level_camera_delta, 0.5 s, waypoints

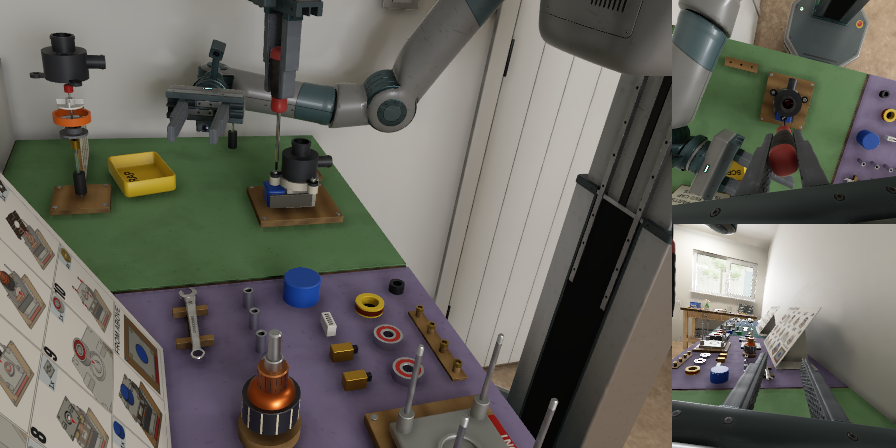R -185 332 852, 5 0 -100, -100 0 -5, 50. L -63 267 918, 0 100 0, 63 0 -77, 29. Base. Camera 484, 5 48 88, 100 -10 0

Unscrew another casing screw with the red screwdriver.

R500499500500500500500 L500510502500587500473 B500500500
